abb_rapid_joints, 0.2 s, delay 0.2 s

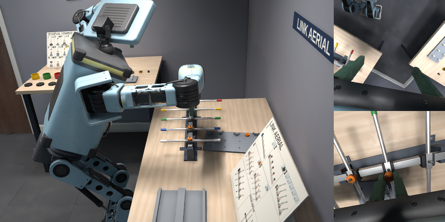R joints 125 31 -98 105 93 -84 94, 485 -111 878, 0 0 -100, 34 94 0, 19. L joints 43 116 25 126 135 -103 44, 290 356 1136, 0 0 -100, 0 100 0, 110. Torso joints 364. Base. Camera 37 -1468 1628, 21 86 -46, 96 -27 -7
T_ROB_R: MoveAbsJ [125.3,30.5,-98.0,105.0,93.2,-83.9,93.8], vmax, fine, tool0;
T_ROB_R: g_MoveTo 19.5;
T_ROB_L: MoveAbsJ [43.4,116.4,25.2,125.6,134.9,-102.6,43.7], vmax, fine, tool0;
T_ROB_L: g_MoveTo 110.0;
Set_torso [364.2];
Set_base [0.0,0.0,0.0];

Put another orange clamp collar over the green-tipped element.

T_ROB_R: MoveAbsJ [124.9,30.5,-98.1,106.1,92.6,-83.5,94.9], vmax, fine, tool0;
T_ROB_R: g_MoveTo 0.3;
T_ROB_L: MoveAbsJ [43.4,116.4,25.2,125.5,134.8,-102.6,43.7], vmax, fine, tool0;
Set_base [0.0,0.1,0.0];
